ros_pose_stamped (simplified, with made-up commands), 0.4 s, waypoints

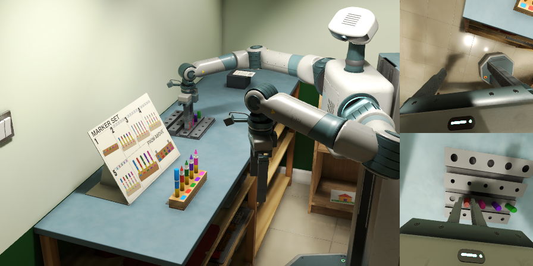R 623 -504 834, 0 0 -100, -40 -92 0, 25. L 445 452 1082, 0 0 -100, 0 -100 0, 128. Base. Camera 655 1699 1836, -3 -90 -43, -100 4 0
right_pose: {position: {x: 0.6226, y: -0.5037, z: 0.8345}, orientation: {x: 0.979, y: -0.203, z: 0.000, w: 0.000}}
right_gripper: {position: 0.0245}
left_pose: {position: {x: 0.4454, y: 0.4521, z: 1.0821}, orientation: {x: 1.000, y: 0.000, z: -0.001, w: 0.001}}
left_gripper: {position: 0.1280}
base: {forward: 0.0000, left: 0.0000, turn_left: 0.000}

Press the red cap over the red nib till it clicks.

right_pose: {position: {x: 0.6223, y: -0.5039, z: 0.8425}, orientation: {x: 0.979, y: -0.203, z: 0.002, w: 0.000}}
right_gripper: {position: 0.0004}
left_pose: {position: {x: 0.4454, y: 0.4519, z: 1.0822}, orientation: {x: 1.000, y: 0.000, z: 0.000, w: 0.000}}
